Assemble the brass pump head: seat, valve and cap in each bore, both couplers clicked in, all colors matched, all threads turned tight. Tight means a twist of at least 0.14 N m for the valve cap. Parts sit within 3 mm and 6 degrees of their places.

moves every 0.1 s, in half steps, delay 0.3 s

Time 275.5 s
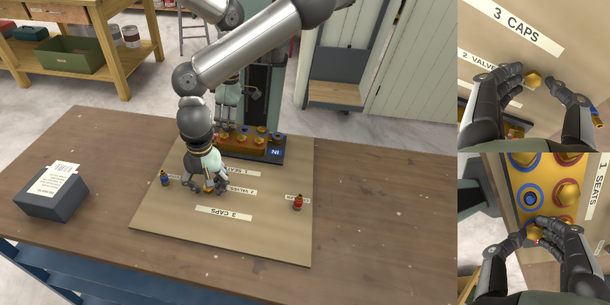C545 R495634417497600495474495404023t500481645i523512645m500521647r477514645e438519425 L481645363504600501402505480038t500529645i523473647m500473647r477473646e538542397

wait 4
R500498502500526500500 Lt500497500i500504500m500504500r500503500
R500498502500554500500 Lt500494500i500507500m500507500r500507500
R500498502500582500500 Lt500490500i500505500r500510500
R502498500500604500500 Lt500496500i500505500m500505500r500505500
R500498500500612500500e497518494 Lt500496500i500505500m500505500r500505500
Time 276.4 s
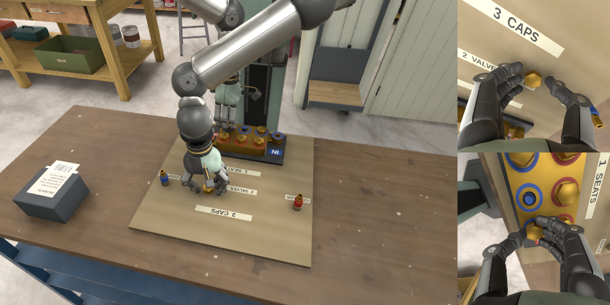C545 R495634417497600496462495408023t500481645i523512645m500521647r477514645e438520425 L481646363504600501402505480036t500528645i523475647m500474647r477475646e538542397

R500498500500614500500 Lt500499500i500501500m500501500r500499500
R500498500500614500500 Lt500496499i500501499m500502499r500501499
R498498500500614500500 Lt500492498i500502499m500503499r500502499
R498498500500614500500e484522499 Lt500492497m500504498r500503499
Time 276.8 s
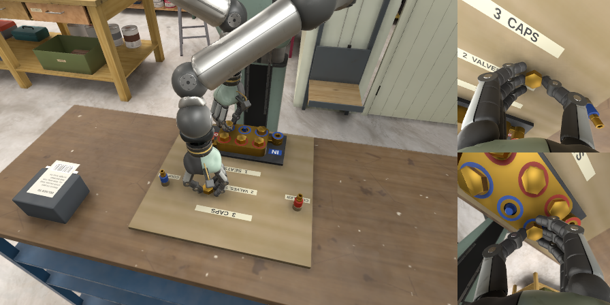C545 R495634417495600499408495460023t500480645i523512645m500520647r477514645e437524424 L481646363504600501402505480025t500522645i523481647m500480647r477482646e538542397

R498498500502614502500 Lt500492497i500503499m500506498r500504499
R498498500502614502500 Lt500494498m500508498
R496498501500614500500 L502494502r500502500
R496498503498614500500e473522505 L503476504500498500500i500501500
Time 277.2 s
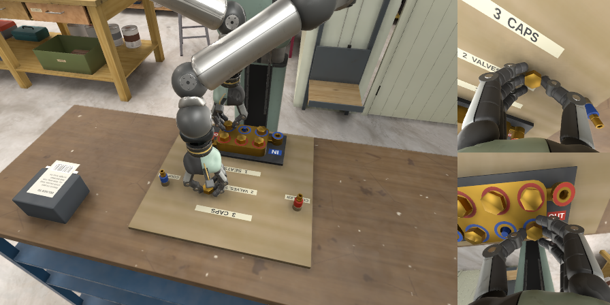C545 R495634417496600504410495543023t500480645i523512645m500520647r477514645e433529423 L481646363504600501402505481023t500519644i523483646m500478647r477484646e538542397

R496498503500614500500 L507452507500490500500
R499498504500614500500 L525430513500468500500i500501500
R499498504500616502500m500491497e483504505 L545418522500442500500
R499498504500614502500e493486507 L561426529500420500500
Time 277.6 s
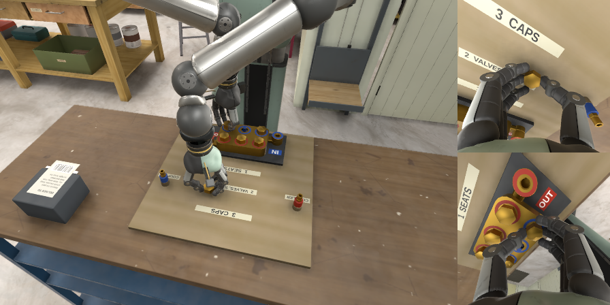C545 R494634417501600505473495596023t500480645i523512645m500520647r477514645e427534424 L481642363505600501402505479023t500519644i523484645m500478647r477486645e540538397

R499498506500612500500 L570442533502408502500e586466483
R501498506500616500500 L574456535502400502500e588462491
R501498506502612500500 L570464535502402500500e584472494
R501498506502608500500 L570472535502402500500e585480498
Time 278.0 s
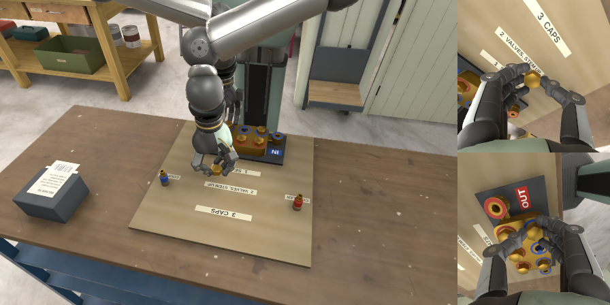C545 R494634417504600503556495583023t500481645i523512645m500521647r477514645e424534425 L491627368503600502423504436023t500519644i523485645m500478647r477486645e557529393

R503500506500596500500t500505498m500493498e504488501 L572476535502400502500e588482501
R503498506500558500500t500501499m500497499 L574482535504400501500e588496503
R505498503t500499500m500499500 L572484535502400502500e583490510
Rt500499500i500501500m500501500r500501500 L570488535502402500500e580494513
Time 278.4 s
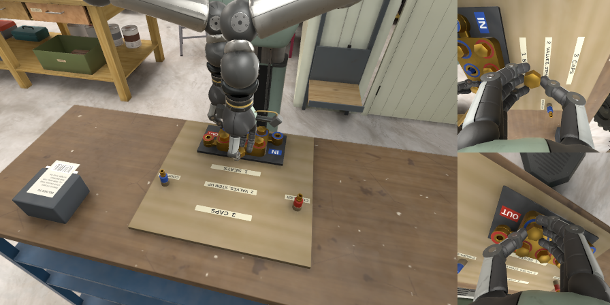C545 R494634418506600499599494516023t500481645i523512645m500521647r477514645e423536426 L507620375500600504486504401023t500519644i523485645m500478647r477486645e577523393

R500498502500500500500i500502500r500502500 L568490536502402500500e582504513
Rt500499500m500502500 L570494535502400502500e585514516
Rt500497500i500504500m500503500r500504500 L572496535502402502500e576498526
Rt500494500i500509501m500505500r500507501 L570498535504402499500m500509497r500501500e569492529
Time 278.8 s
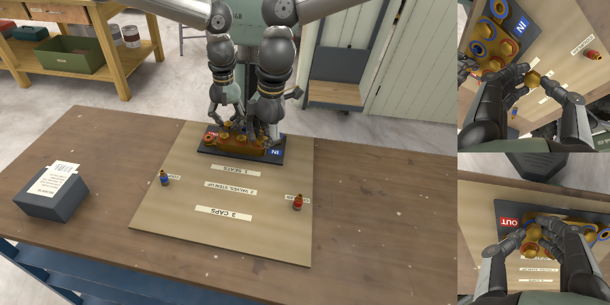C545 R494634418505600498600495499026t500479645i523512645m500522647r477515646e424535426 L522617382496600503557505418023t500519644i523485645m500478647r477486645e597523395

R500498502t500494500i500509501m500503500r500507501 L568500536502402500500e568506527
Rt500497500i500508501r500506501 L568504536502402500500e568520527
Rm500499499e502494500 L566508534502404502500e565522530
L561514531502412502500e556522528
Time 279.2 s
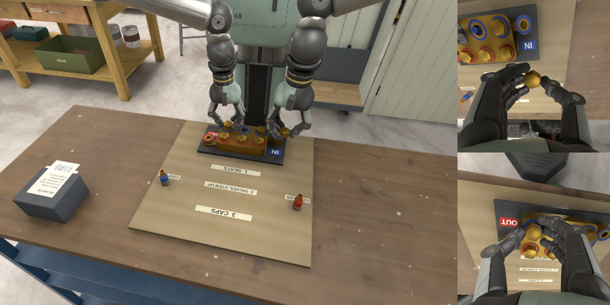C545 R494634418505600498600495499033t500475645i523518646m500525647r477520646e424535425 L538617389494600500597506478023t500519644i523485645m500478647r477486645e614523402

L552520529502424500500e545522522
L534526520502450498500
L516528511502474498500
L503518504500490500500
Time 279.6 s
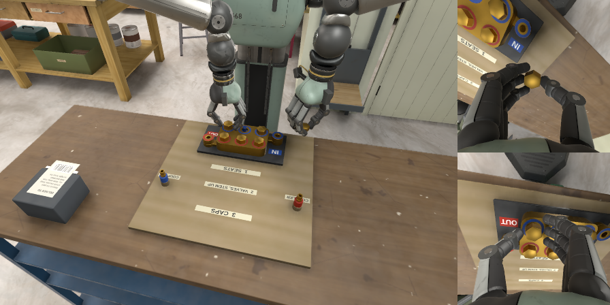C545 R495634418505600498600495499034t500473645i523524646m500525646r477524647e424534426 L552620396494600497589507544023t500519644i523485645m500478647r477487645e627528408

hold
hold
hold
hold
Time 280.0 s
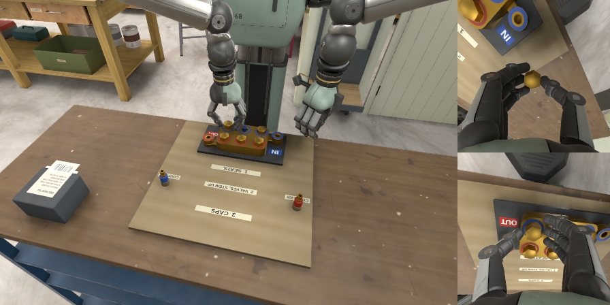C545 R494634417505600498600495499034t500473645i523524646m500525646r477524647e424534426 L555625397495600496580506560023t500519644i523485645m500479647r477487645e628531408

hold
hold
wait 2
R497500505 L496498503
hold
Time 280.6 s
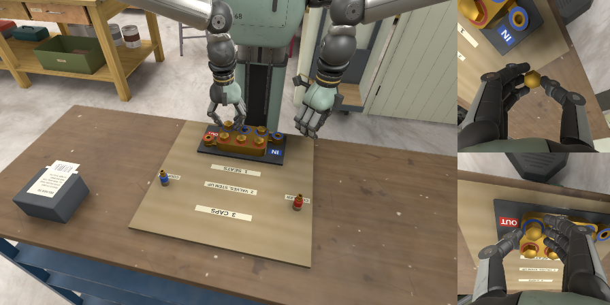C545 R494634418505600498600495499034t500473645i523524646m500525646r477524647e424534426 L555624397495600496580506560023t500519644i523485645m500479647r477487645e628531408

R498498502
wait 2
R500488500500468500500
R500480498500434500500
R498482498498412500500 L499496504
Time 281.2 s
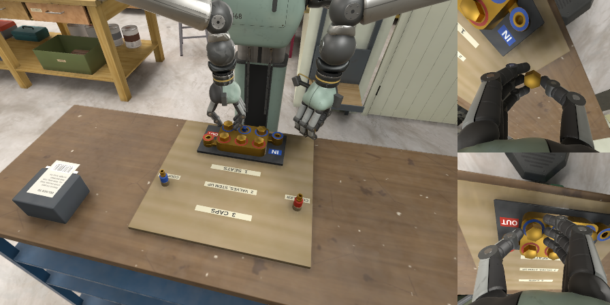C545 R494634418505600498600495499034t500473645i523524646m500525646r477524647e424534426 L555624397495600496580506560023t500519644i523485645m500479647r477487645e628531408

R498490500498400502500e515474501
R500496502499394504500 L498498502
R501498504498392502500
R500498502496392503500
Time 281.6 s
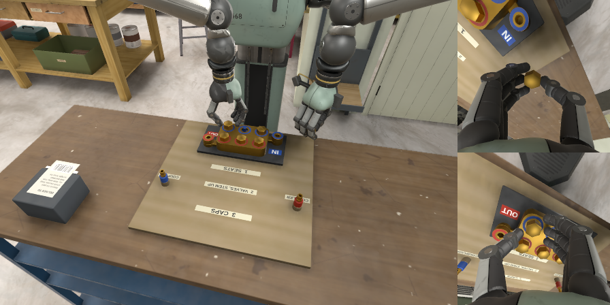C545 R494631417505600501587495548034t500473645i523524646m500525646r477524647e425529426 L555624398495600496580506560023t500519644i523485645m500479647r477487645e628531408

R498500502496392503500e520478498
R498500502496392501500
R499498504496392501500
R497498505498392500500e513480504
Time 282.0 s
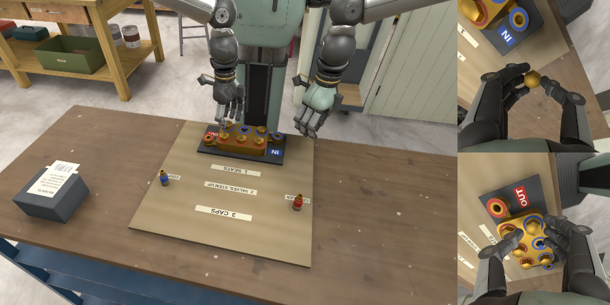C545 R495631417501600501525498597034t500473645i523524646m500525646r477524647e429525426 L555624398495600496580506560023t500519644i523485645m500479647r477487645e628531408

R498498502500390498500 Lt500495499m500510497
R498500502500392498500
R498500502498392500500
R498498502498392500500e513480504
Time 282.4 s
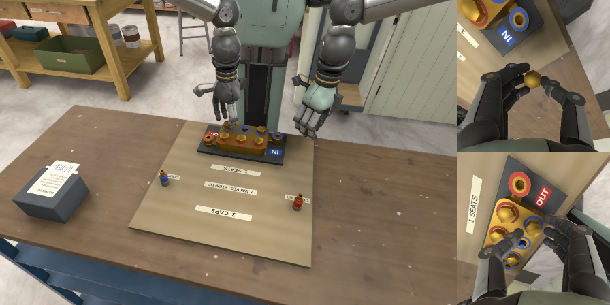C545 R494630417500600500447500585034t500473645i523524646m500525646r477524647e432521427 L555624398495600496580506560023t500519644i523485645m500479647r477487645e628531408

R498498502500390500500
R498498502500392500500
R498500502500392498500e509484506
R498498502500392498500
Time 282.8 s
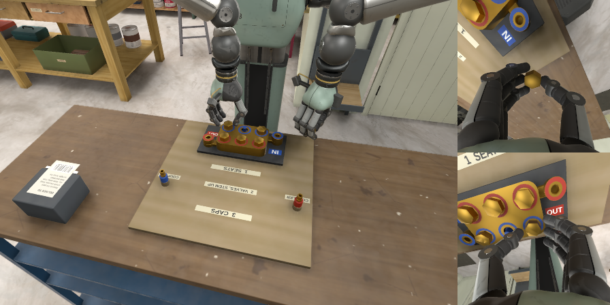C545 R494631417500600500402500520034t500473645i523524646m500525646r477524647e434517427 L555624398495600496580506560023t500519645i523485645m500479647r477487645e628531408

R498500502500394500500
R498510502500404500500
R498520502500424500500t500503499i500499500m500499500r500498500
R499516504500454500500t500506499i500495500m500496500r500495500
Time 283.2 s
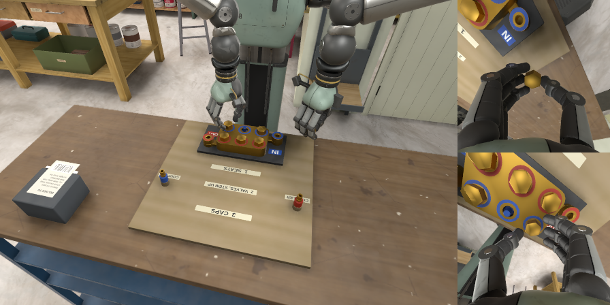C545 R494631417500600500418500442034t500473645i523524646m500525646r477524647e436513429 L555624398495600496580506560023t500519645i523485645m500479647r477487645e628531408

Re506498499
R498500502t500505500i500495500m500496500r500495500
Rt500505500i500496500m500496500r500496500
Rt500499500i500497500m500496500
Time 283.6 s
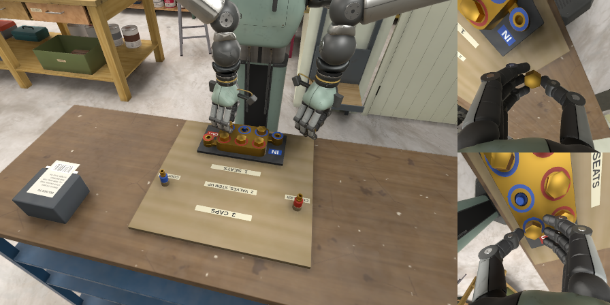C545 R494634417500600500453500412029t500476645i523522646m500523646r477521647e439514428 L555624397495600496580506560023t500519645i523485645m500479647r477487645e628531408

Rt500501500i500501500m500500501r500499500
Rt500504498i500499499m500499499r500499499
Rt500509497i500498499m500497499r500498499
Rt500510497i500496499m500496498r500497499
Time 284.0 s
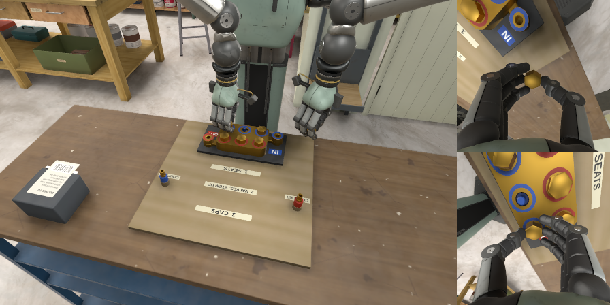C545 R494634417500600500453500412025t500478645i523518646m500521647r477517647e439514428 L555624398495600496580506560023t500519645i523485645m500479647r477487645e628531408

R498498502500504498500
R498498502500526498500m500495499
R500498502500554500500r500498500
R500498502500586502500i500499500m500494499
R500498500500606500500m500493498e493516495
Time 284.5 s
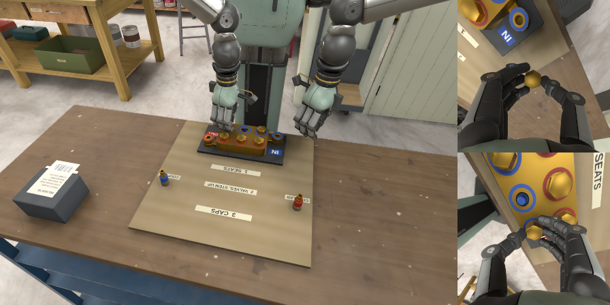C545 R495634417500600500450500413023t500480644i523515645m500521646r477515646e438514428 L555624398495600496580506560023t500519645i523485645m500479647r477487645e628531408

R498498500500616500500i500499500
R498498500500618500500
R498498500500618500500
R498498498500618500500e491518496
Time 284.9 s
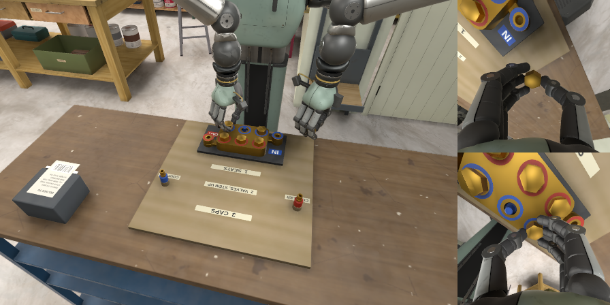C545 R495634417500600500407500463023t500481644i523514645m500521647r477513646e436518426 L555624398495600496580506560023t500519645i523485645m500479647r477487645e628531408

R496498501500618502500m500493498r500499500
R496498501500618502500
R496500501500618500500
R494498501500618500500e487518498
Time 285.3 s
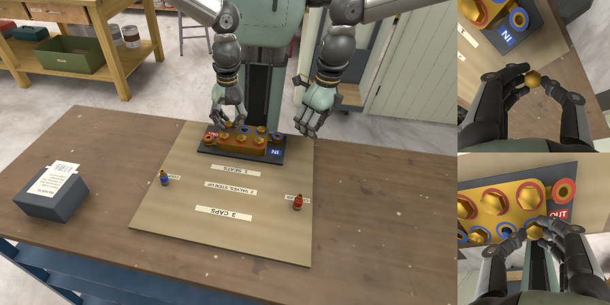C545 R495634417500600500413500549023t500481645i523513645m500521647r477513646e433522425 L555624398495600496580506560023t500519645i523485645m500479647r477487645e628530408

R494498503500618500500i500499500m500492498
R496498503500618502500
R496498503500616502500e493518497
R497500505500616500500
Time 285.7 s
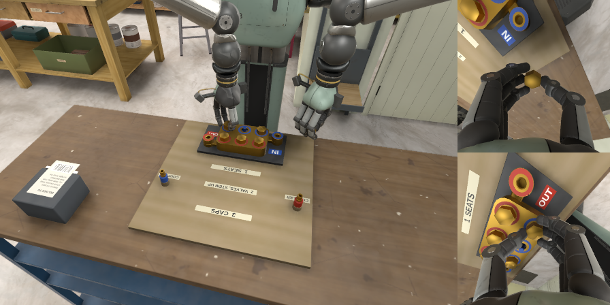C545 R495634417500600500484500599023t500481644i523513645m500521647r477512646e430527425 L555624398495600496580506560023t500519645i523485645m500479647r477487645e628530408

R497498505500618500500e489520498
R497498505500618500500
R497500505500610500500e496514499
R499498504500600500500t500505499m500493498
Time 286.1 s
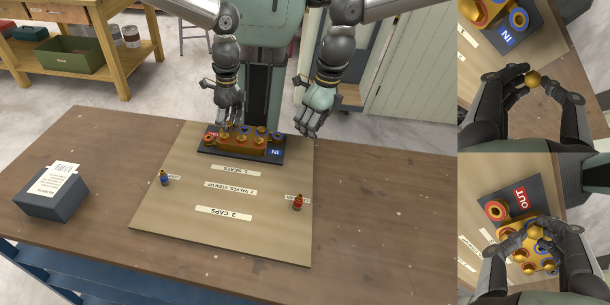C545 R494634417500600500566500575023t500481644i523512645m500522647r477512646e428531424 L555624398495600496580506560023t500519645i523485645m500479647r477487645e628531408

R501498504500560500500t500502500m500498500
R503498504500520500500t500499500m500501500
Ri500501500r500501500
Rt500499499i500502500m500501500r500502500
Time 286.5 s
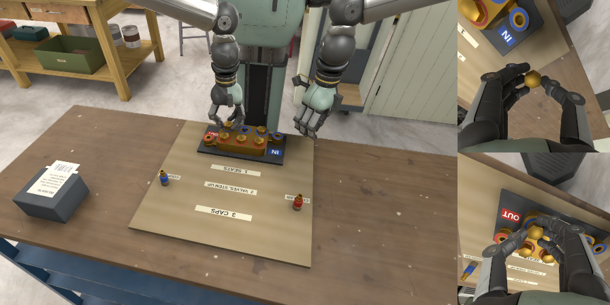C545 R494634417500600500600500509023t500481645i523512645m500522647r477512646e427534424 L555624398495600496580506560023t500519645i523485645m500479647r477487645e628531408

Rm500502500
Rt500498500i500504500m500504500r500504500
Rt500495500i500509501m500505500r500508501
Rt500494500i500509501m500503500r500509501
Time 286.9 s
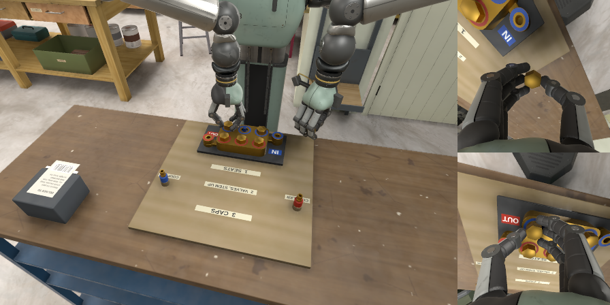C545 R494634417500600500600500505027t500479645i523513645m500523647r477513646e428534424 L555624398495600496580506560023t500519645i523485645m500479647r477487645e628531408

R498500502i500507501m500500499r500508501
R498498502500496500500t500498500m500498499
R498488502500468500500i500502500
R501480504500438500500t500501500
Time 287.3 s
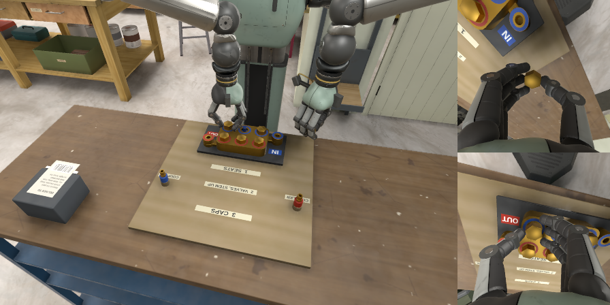C545 R494634417500600500600500506035t500474645i523521646m500527647r477521646e428534424 L555624398495600496580506560023t500519645i523485645m500479647r477487645e628531408

R501482504500412500500i500501500m500499500e503474506
R501490504500398498500e503478506
R498496502498394498500e507482505
R496498503498390500500
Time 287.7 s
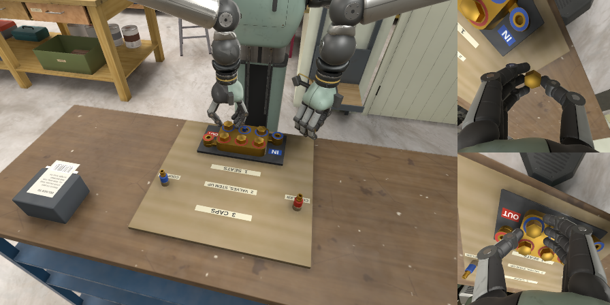C545 R495632417500600500593500537035t500473645i523524646m500525646r477524647e429530424 L555624398495600496580506560023t500519645i523485645m500479647r477487645e628531408

R498498502500390500500
R498500502500392500500
R498500502500392500500e509482502
R498498502500390500500
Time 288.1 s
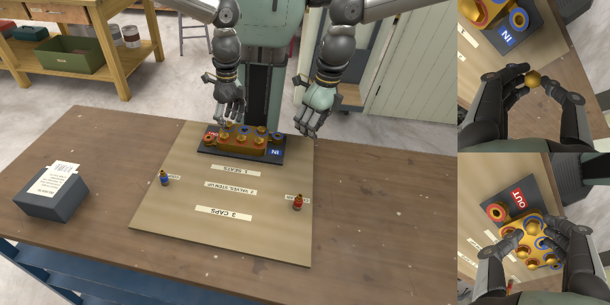C545 R495631417500600500537500593033t500474645i523524646m500525646r477524647e430526425 L555624398495600496580506560023t500519645i523485645m500479647r477487645e628531408

R500498502500392498500
R498500502500390498500e507482505
R498498502498390500500
R499498504498392500500
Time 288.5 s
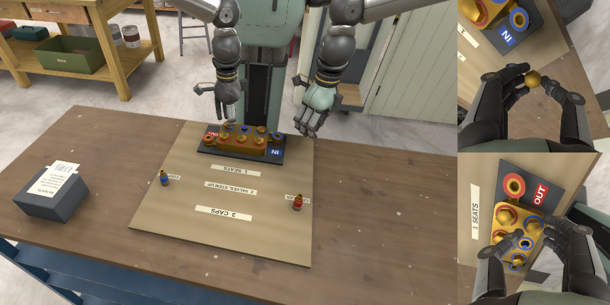C545 R495631417500600500458500591033t500474645i523524646m500525646r477524647e431523426 L555624398495600496580506560023t500519645i523485645m500479647r477487645e628531408

R499498504500392500500
R496500503500390500500e507486505
R498500502500392498500
R498498502500390498500e509480506
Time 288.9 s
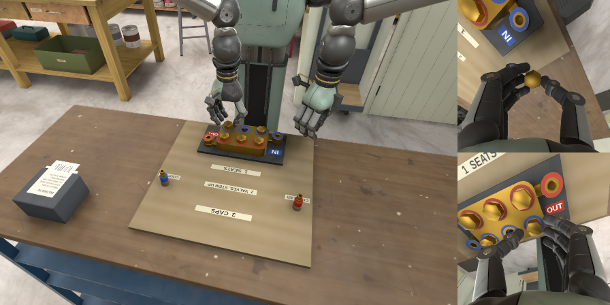C545 R495631417500600500405500531033t500474645i523524646m500525646r477524647e434519427 L555624398495600496580506560023t500519645i523485645m500479647r477487645e628530408

R498498502500390500500
R498500502500394500500
R498512502500406500500
R498520502500424498500t500501500i500499500m500499500r500498500
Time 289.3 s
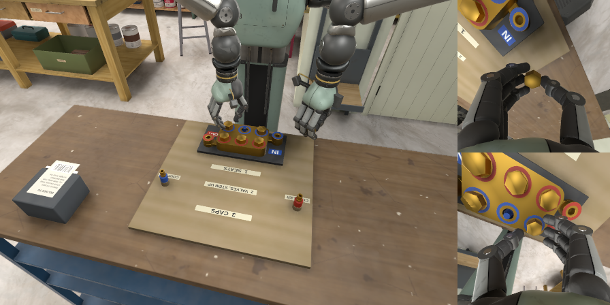C545 R495631417500600500412500452033t500474645i523524646m500525646r477524647e436515428 L555624398495600496580506560023t500519645i523485645m500479647r477487645e628530408

R498516502500454498500t500504500i500496500m500496500r500495500
hold
Rt500504500i500496500m500496500r500495500
Rt500504500i500496500m500496500r500496500
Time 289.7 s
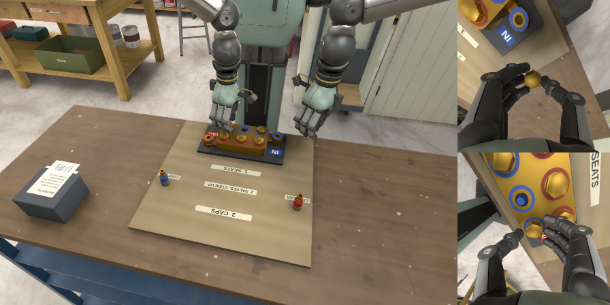C545 R495634417500600500458500409033t500474645i523524646m500524646r477523647e438515427 L555624398495600496580506560023t500519645i523485645m500479647r477487645e628530408

Rt500504500i500496500m500501500
Rt500501500i500501500m500499500r500499500
Rt500503499i500500499m500497499r500499499
Rt500506498i500499500m500495499r500497499
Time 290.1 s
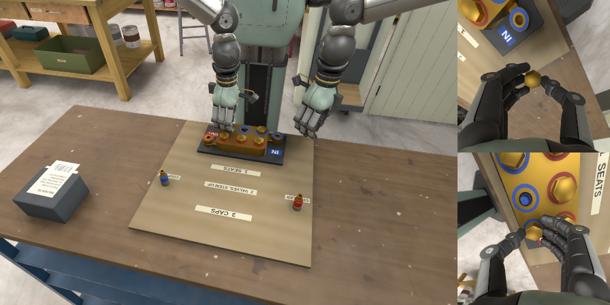C545 R495634417500600500461500408025t500478645i523519646m500521647r477518647e438515427 L555624398495600496580506560023t500519645i523485645m500479647r477487645e628530408

hold
Rt500507497i500497499m500494498r500497499
Rt500507498i500497499m500493498r500497499
hold
hold
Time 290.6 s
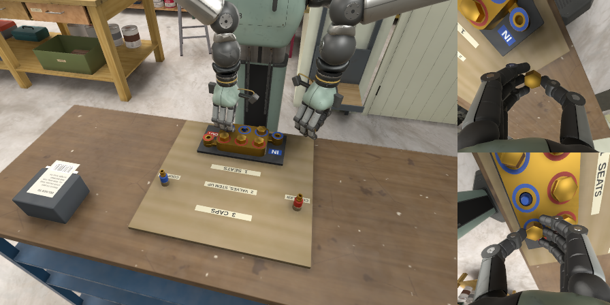C545 R495634417500600500461500408023t500481644i523516645m500521647r477514645e438515427 L555624398495600496580506560023t500519645i523485645m500479647r477487645e628530408

R498498502500526500500e504500501
R501498504500558500500
R501498504500586500500i500499500
R500498502500608500500
R498498502500616500500
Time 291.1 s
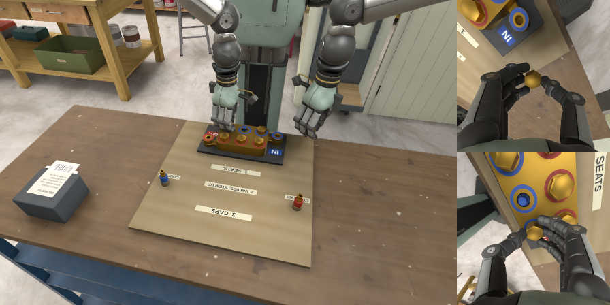C545 R495634417500600500443500418023t500481644i523515645m500522647r477512645e438515427 L555624398495600496580506560023t500519645i523485645m500479647r477487645e628531408

R498498502500620500500e491518496
R498498502500620502500
R498498502500618502500
R498498502500618500500
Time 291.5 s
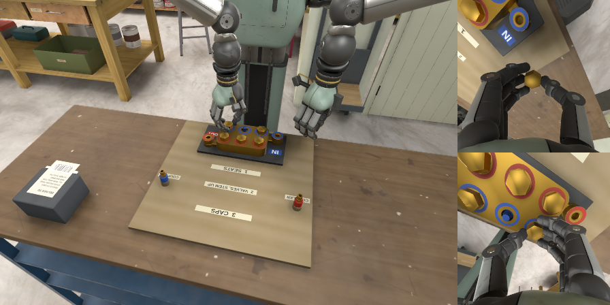C545 R495634417500600500401500488023t500481644i523514645m500522647r477512645e435520426 L555624397495600496580506560023t500519645i523485645m500479647r477487645e628531408

R498498502500620500500e487520496
R496498503500620500500
R496498503500620500500m500492498r500499500
R496498503500618500500t500507498e489518498
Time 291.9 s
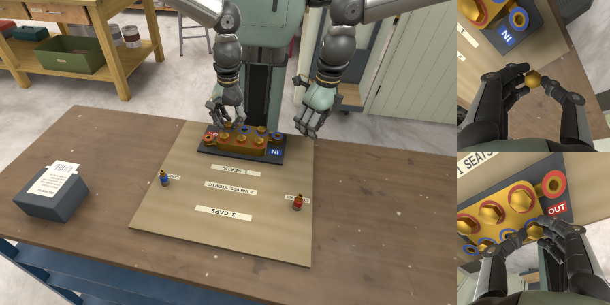C545 R495634417500600500428500570023t500481644i523514645m500522647r477512645e433524425 L555624397495600496580506560023t500519645i523485645m500479647r477487645e628531408

R496498503500618500500
R497498505500620500500
R497498505500618500500e491518498
R499498504500618500500
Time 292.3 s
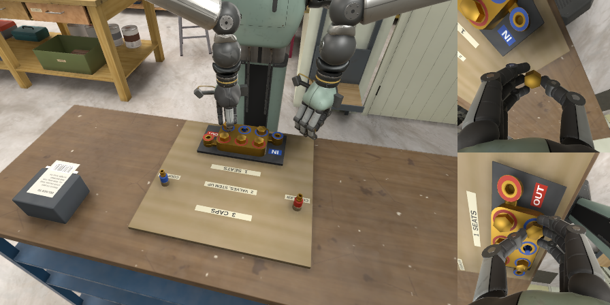C545 R495634417500600500510500600023t500481645i523514645m500521647r477512645e430529424 L555624398495600496580506560023t500519645i523485645m500479647r477487645e628531408

R499498504500620500500
R499498506500620500500e496514499
R499498506500618500500e502490502
R499498506500618500500e502488502
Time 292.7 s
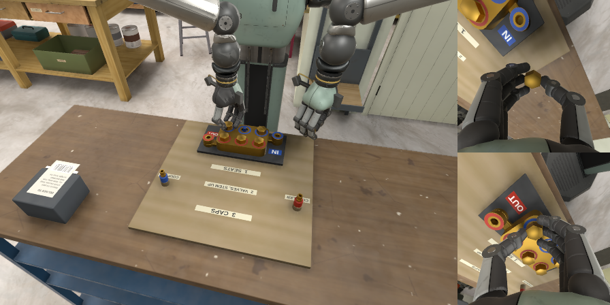C545 R494634417500600500584500555023t500481645i523514645m500521647r477511645e428533424 L555624397495600496580506560023t500519645i523485645m500479647r477487645e628531408

R501498506500620500500
R501498506500612500500i500499500m500492498
R501498504500598498500t500506498m500494498e492514500
R503498504500560498500t500502499i500499500m500498499
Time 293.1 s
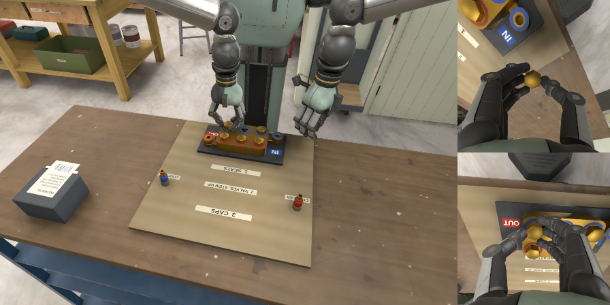C545 R494634417500600500595500469023t500481645i523514645m500521647r477511645e428533424 L555624398495600496580506560023t500519645i523485645m500479647r477487645e628531408

R502498502500522500500t500499500i500501500m500501500
Ri500502500r500501500
R502498502t500499500m500501500r500502500
Rt500499500i500503500m500501500
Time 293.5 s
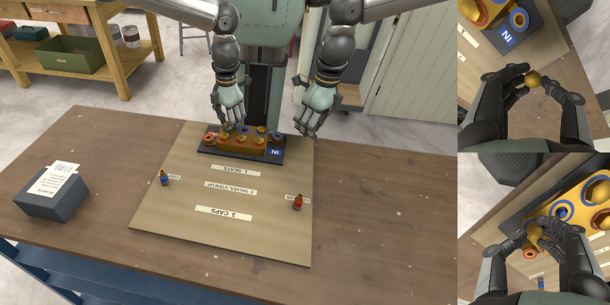C545 R494634417500600500571500429025t500480645i523513645m500522647r477511645e428535424 L555624398495600496580506560023t500519645i523485645m500479647r477487645e628531408

Rt500497500i500504500m500503500r500504500
Rt500495500i500507501m500504500r500508501
Rt500494500i500507501m500503500r500510501
Rt500497500m500501500r500508501
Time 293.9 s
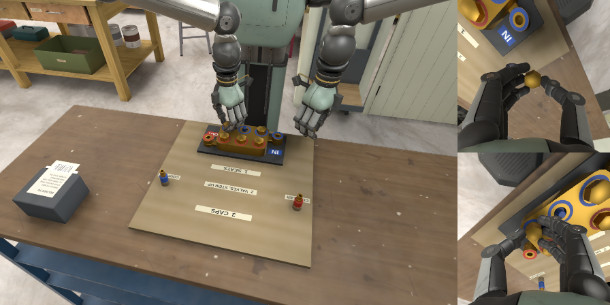C545 R495634417500600500571500430028t500478645i523516645m500523647r477514645e428535423 L555624398495600496580506560023t500519645i523485645m500479647r477487645e628531408

R498496502500494500500i500504501m500499500r500505501
R498488500500468500500
R498480498500436500500
R498482500500410500500r500501500e501476506
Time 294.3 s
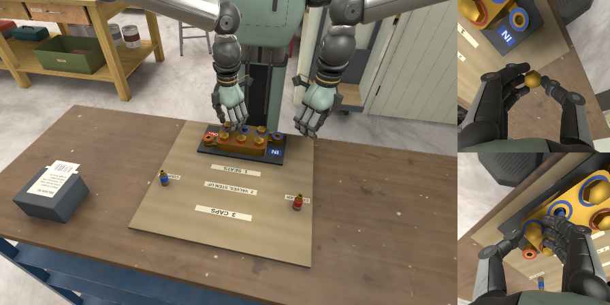C545 R495634417500600500572500431035t500473645i523523646m500526647r477523646e428534423 L555624398495600496580506560023t500519645i523485645m500479647r477487645e628531408

R498490502500396500500e503476506
R499496504500390498500e505480505
R498498502500386500500
R498500502500386500500
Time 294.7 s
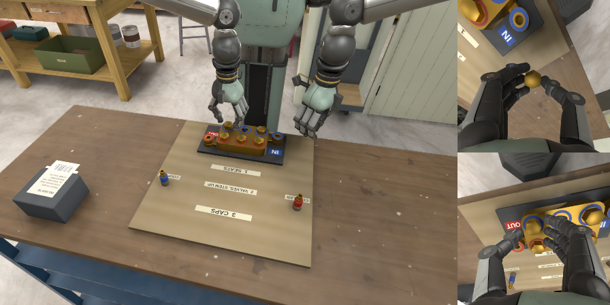C545 R495631417500600500599500485034t500473645i523524647m500525647r477524646e429530425 L555624398495600496580506560023t500519645i523485645m500479647r477487645e628531408

R498500502500388500500e505484503
R498498502500388498500
R498498502500390498500
R498498502498388500500e509484502
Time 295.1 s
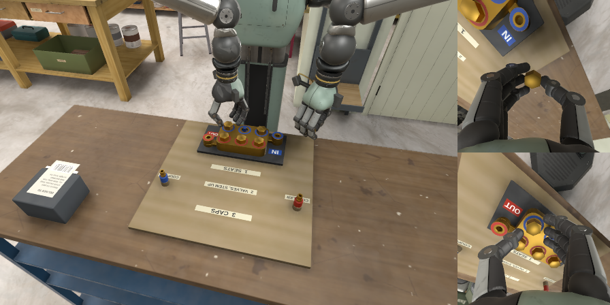C545 R495631417500600500576500565034t500473645i523524647m500525647r477524646e430526425 L555625398495600496580506560023t500519645i523485645m500479647r477487645e628531408

R498500502498388500500
R498498502500386500500e511478504
R499498504500388500500
R499498504500386500500
